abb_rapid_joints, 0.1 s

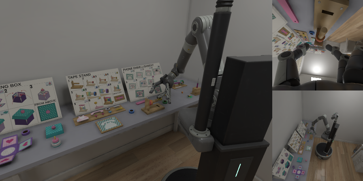R joints -18 22 -15 123 32 88 87, 411 244 128, -31 74 -59, -87 -48 -14, 54, tips 0 -40 176, 30 123 158, 0 38 178, -30 123 158. Torso joints 656. Base. Camera -571 516 583, 91 -12 -39, -13 -99 -1
MoveAbsJ [-18.0,21.8,-14.7,123.1,32.3,88.1,87.5], vmax, fine, tool0;
g_MoveTo 54.4;
Set_thumb [0.0,-40.0,176.1];
Set_index [30.3,123.4,158.2];
Set_middle [0.0,37.8,178.4];
Set_ring [-30.3,123.1,157.9];
Set_torso [656.4];
Set_base [0.0,0.0,0.0];

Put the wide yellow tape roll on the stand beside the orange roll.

MoveAbsJ [-21.2,15.7,-16.4,122.7,29.7,79.1,90.3], vmax, fine, tool0;
g_MoveTo 54.6;
Set_thumb [0.0,-40.5,176.1];
Set_index [30.3,124.4,157.2];
Set_middle [0.0,37.9,178.3];
Set_ring [-30.3,123.7,157.3];
